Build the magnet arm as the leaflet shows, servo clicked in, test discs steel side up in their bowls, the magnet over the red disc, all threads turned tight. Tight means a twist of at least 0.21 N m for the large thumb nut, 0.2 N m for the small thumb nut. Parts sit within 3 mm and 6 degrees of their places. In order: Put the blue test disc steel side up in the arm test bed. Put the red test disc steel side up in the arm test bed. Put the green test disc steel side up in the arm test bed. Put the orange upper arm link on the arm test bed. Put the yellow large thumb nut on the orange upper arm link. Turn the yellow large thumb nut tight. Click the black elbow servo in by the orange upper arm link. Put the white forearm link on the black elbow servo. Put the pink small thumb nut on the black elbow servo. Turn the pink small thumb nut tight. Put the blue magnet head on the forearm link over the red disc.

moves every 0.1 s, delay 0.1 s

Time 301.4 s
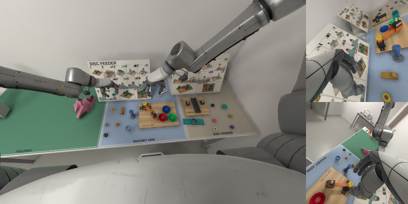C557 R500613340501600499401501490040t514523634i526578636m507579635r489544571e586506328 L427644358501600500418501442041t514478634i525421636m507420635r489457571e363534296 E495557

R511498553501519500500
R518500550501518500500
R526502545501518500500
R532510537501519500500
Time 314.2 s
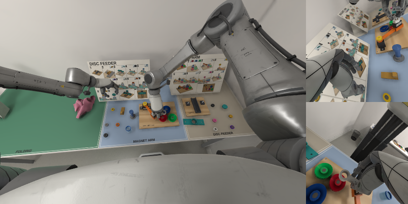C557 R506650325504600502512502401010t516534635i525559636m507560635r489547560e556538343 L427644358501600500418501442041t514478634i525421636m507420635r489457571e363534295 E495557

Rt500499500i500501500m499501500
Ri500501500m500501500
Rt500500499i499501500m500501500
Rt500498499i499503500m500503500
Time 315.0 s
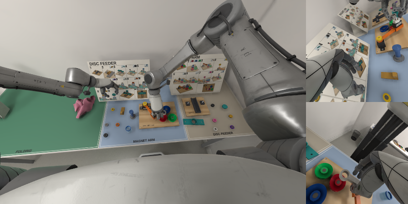C557 R506650325504600502512502401028t515527634i525572635m506571635r489545565e556538343 L427644358501600500418501442041t514478634i525421636m507420635r489457571e363534295 E495557

hold
Rt500499500r500500503
hold
R501498499t500501500r500500501
R501494499
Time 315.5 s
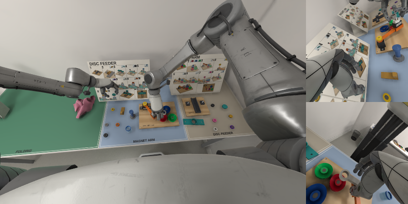C557 R506650325504600502512502401038t514523634i526577635m507577635r489544571e556538343 L427644358501600500418501442041t514478634i525421636m507420635r489457571e363534295 E495557

R502488499
R503481499500501500500
R507477499500503500500
R521480499500507500500
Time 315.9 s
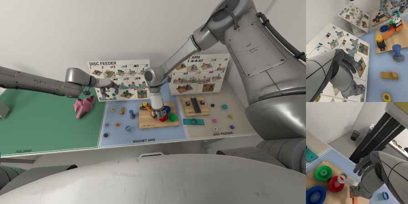C557 R507644325504600502511502401037t514524634i526577635m507577635r489544571e557535342 L427644358501600500418501442041t514478634i525421636m507420635r489457571e363534295 E495557

R536487498500511501500e545494494
R548498498499514501500e559505491
R554506498499515501500e566513486
R555510498500516500500e565516481
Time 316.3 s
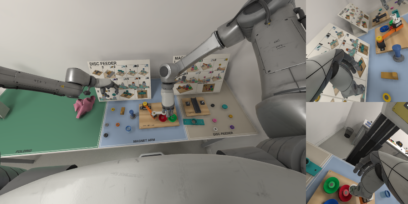C557 R524640325503600501493502400037t514524634i526577635m507577635r489544571e576531339 L427644358501600500418501442041t514478634i525421636m507420635r489457571e363534295 E495557

R554511498500516500500e562517476
R554512498499516500500e559515472
R555512497499516500500e553511469
R555512497500515500500e547508467
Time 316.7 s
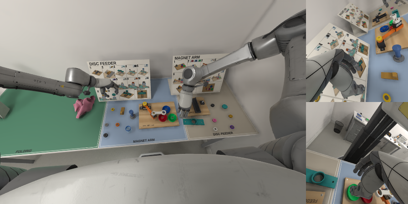C557 R547646324502600500469501405037t514524634i526577635m507577635r489544571e604537328 L427644358501600500418500442041t514478634i525421636m507420635r489457571e363534295 E495557

R554512498500515500500e546511463
R553511498500516500500
R554511498501516500500
R554511498501515500500
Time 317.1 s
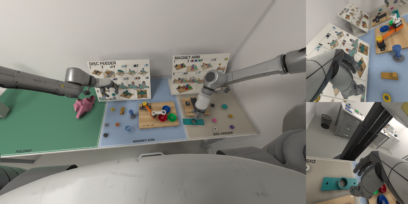C557 R571651323501600499447500415037t514524634i526577635m507577635r489544571e625540312 L427644358501600500418500442041t514478634i525421636m507420635r489457571e362534295 E495557

R554512498500516500500
R553512498500516500500
R551512498501515500500
R544513498501513500500
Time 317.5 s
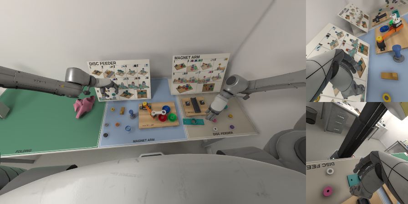C557 R595656323500600499428500430037t514524634i526577635m507577635r489544571e636542297 L427644358501600500418500442041t514478634i525421636m507420635r489457571e362534296 E495557

R534513498501511500500
R520514499501508500500
R508513499501505499500
R502508499
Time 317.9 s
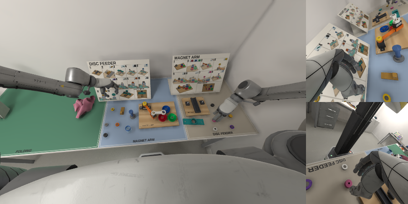C557 R608663323500600500419499442037t514524634i526577635m507577635r489544571e640545290 L426644358500600500418500442041t514478634i525421636m507420635r489457571e362534296 E495557

hold
R499499499500500500500
hold
hold
hold
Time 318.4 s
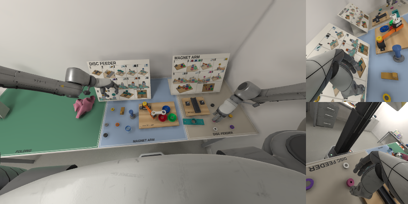C557 R608664323500600500418500443037t514524634i526577635m507577635r489544571e640547290 L427644358500600500418500442041t514478634i525421636m507420635r489457571e362534296 E495557

hold
R498498499
hold
hold
R499499499
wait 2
R498507499
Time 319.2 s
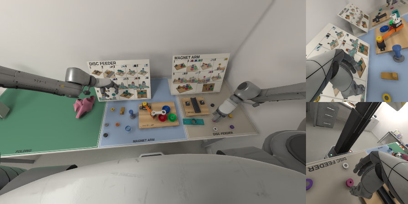C557 R608664323500600500418500443037t514524634i526577635m507577635r489544571e640547290 L427644358500600500418500442041t514478634i525421636m507420635r489457571e362534296 E495557

R497515499501501500500e496510508
R498516499e495511509
R500514499500500500500
R499511499
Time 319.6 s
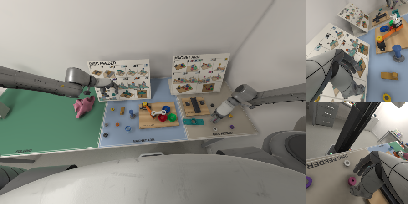C557 R607670323500600500417500444037t514524634i526577635m507577635r489544571e639550292 L427644358500600500418500442041t514478634i525421636m507420635r489457571e362534296 E495557

R499507499
R499503498
hold
R500500499
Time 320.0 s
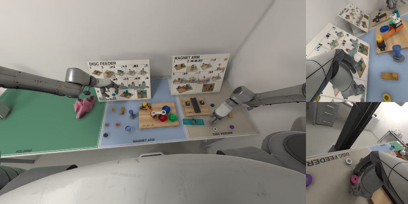C557 R607673323500600500418500443038t514524634i526577635m507577635r489544571e638553294 L427644358500600500418500442041t514478634i525421636m507420635r489457571e363534296 E495557

R500500499
Rt500501500i500499500m500499500
Rt501504500i500495500m500496500
hold
Rt501504500i500495500m500496500
Rt501504500i500495500m500496500
Ri500495500m500496500
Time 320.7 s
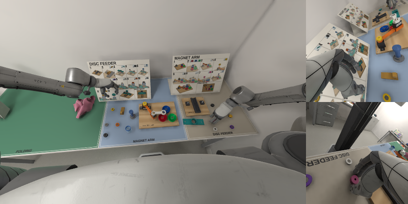C557 R607673323500600500418500443030t515527634i526574635m507574635r489544571e638553294 L427644358500600500418500442041t514478634i525421636m507420635r489457571e363534296 E495557

Rt501503501i500494500m500496501
Rt501503500i500494499m500496500
Rt501504500i500493499m500495500
Rt500501500i499499500m500495500
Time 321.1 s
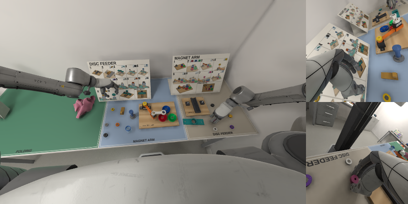C557 R607673323500600500418500443022t515531634i526569636m507569636r489544571e639553294 L427644358500600500418500442041t514478634i525421636m507420635r489457571e363534296 E495557

Rm500498500
Rt501507499i499497499m500498499
Rt501514496i499493498m500496497r500500497
Rt502519494i499490497m499493496
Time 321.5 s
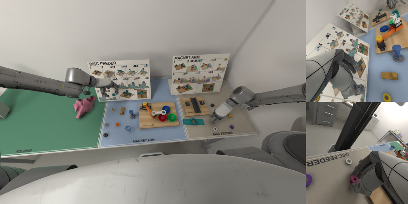C557 R607673323500600500418500443020t515531635i526568636m507566636r489544571e639553294 L427644358500600500418500442041t514478634i525421636m507420635r489457571e363534296 E495557

Rt502518494r500500497
Rt501517495i498490497m500493498r500500497
Rt501517495i498490497r500500497
Rt501517495m500494498r500500497
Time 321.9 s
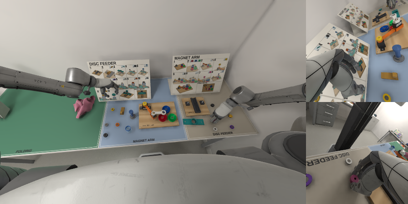C557 R607673323500600500418500443017t516533634i526567636m506565634r489544567e638553294 L427644358500600500418500442041t514478634i525421636m507420635r489457571e363534296 E495557

Rt501517495i498489497r500501497
R500499499t501517495r500501497
R500494499t501517495i498490497r500501497
R498487499t500514496m500495498
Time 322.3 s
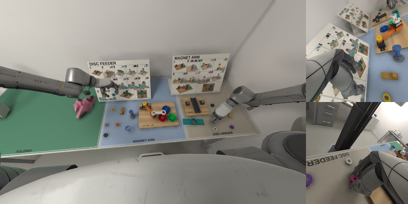C557 R607673323500600500418500443017t516533634i526567636m506565635r489544563e638553294 L427644358500600500418500442041t514478634i525421636m507420635r489457571e363534296 E495557

R493480499t500511497i499492497m500497499r500501498
R486476499500499500500t500512497
R474473500500498500500t500512497r500502499
R464472501500497500500t500513497m500496499
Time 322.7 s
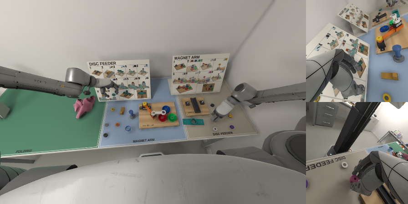C557 R604666323500600500418500443018t516532634i526567635m506565635r489545561e639547292 L426644358500600500418500442041t514478634i525421636m507420635r489457571e362534296 E495557

R456474501500497500500t500515496i498491498m500495498
R452475501499497500500t500516495i498490497m500494497
R452475501499496501500t500514496m500495498e486490521
R452475501500496501500t500516495m500495498
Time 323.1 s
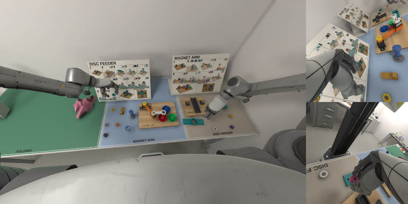C557 R586654324501600501421501439017t516533634i526568636m507565635r489547560e637541295 L427644358500600500418500442041t514478634i525421636m507420635r489457571e363534296 E495557

R451476501500497500500t500514496i498491497
R451477501500497500500t500513496m500496498
R450478501499497501500t499512497i499492498m500497499
R449481501499497501500t499513497m500496499
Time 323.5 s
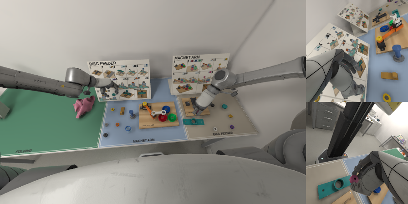C557 R565644324501600501424501435017t516533634i526567636m507565635r489547560e631536304 L427644358500600500418500442041t514478634i525421636m507420635r489457571e363534296 E495557

R448486501500497501500t499513497
R447490501500496501500t499512496
R447494501500496501500t499513496i498491497m500495498e463500534
R447497501500497501500t500515495i498490496
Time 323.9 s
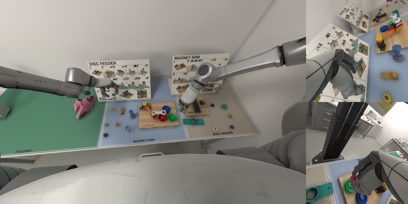C557 R542637325501600500428500431018t516533634i527568636m507565635r489547560e619536317 L427644358500600500418500442041t514478634i525421636m507420635r489457571e363534296 E495557

R447498502501497500500t500517495i497489496m500494497
R447499502501497500500t500517495
R447500501500497501500t500517495
R449500501500497501500t500517495
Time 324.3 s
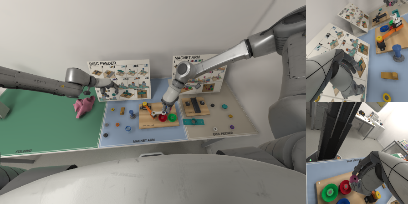C557 R518637326501600500431501427017t516533634i526567635m507565635r489547560e599536331 L427644358500600500418500442041t514478634i525421636m507420635r489457571e363534295 E495557

R456501501501498501500t500517495
R466503501501498501500t499517495
R479507500t499517495
R490509499500499501500t499514496i499491498m500496499
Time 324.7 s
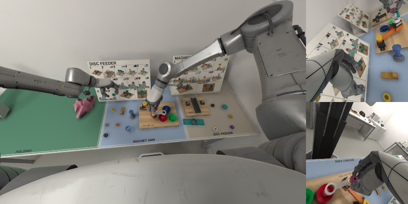C557 R499638327501600500434501425017t516533634i526567635m507565635r489547560e582539339 L427644358501600500418500442041t514478634i525421636m507420635r489457571e363534295 E495557

R497506499t499512497m500497499
Rt499512497i499492498
R501499499501500501500t499512497
R501499499t499512496
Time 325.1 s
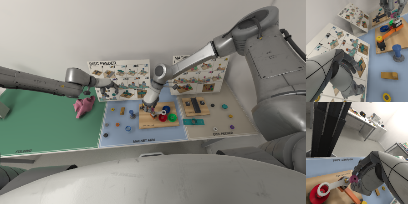C558 R496641327501600500435500424018t516532634i527567636m507565635r489547560e579542340 L427644358501600500418500442041t514478634i525421636m507420635r489457571e363534295 E495557

R502500499t499512496
R504503497t499512496
R507506494500500501500t499512497
R507507494t498512497
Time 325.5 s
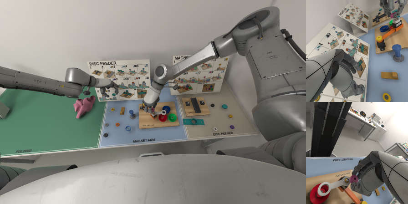C557 R496641327500600500435500424018t516533634i527567636m507565635r489547560e580543340 L427644358501600500418501442041t514478634i525421636m507420635r489457571e363534295 E495557

R505507496t498512497
R503505498t498512497
R502503500t498512497
Rt498512497
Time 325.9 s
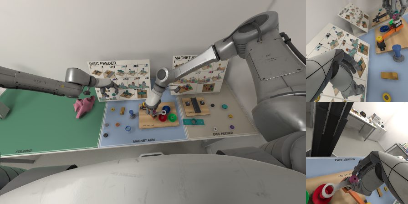C557 R498644325499600500435500424018t516532634i527567636m507565635r489547560e581545339 L427644358501600500418500442041t514478634i525421636m507420635r489457571e363534295 E495557

R500500499t498512497
Rt498512497
R500500498t498512497
R501500498t498512497
